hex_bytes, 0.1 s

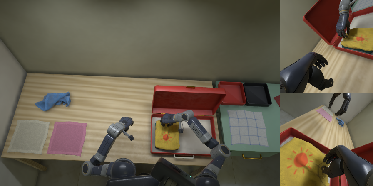R 233 1574 558, 0 100 0, -98 0 19, 11, tips 15 34 124, 21 61 125, 4 60 125, -13 61 122, -27 63 110. L -42 1470 499, 0 100 0, -53 0 -84, 49, tips 15 -15 124, 21 -79 126, 4 -80 125, -12 -80 122, -27 -82 109. Base. Camera 2450, 2 89 46, 100 -3 0

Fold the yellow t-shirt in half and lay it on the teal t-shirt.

7FD8368697F580F7C1F298018667E68007CC7F58007D07F58008008008008008007EA8217F57FF7F97E87B1800800800800800800800800800800800800800800800800800800
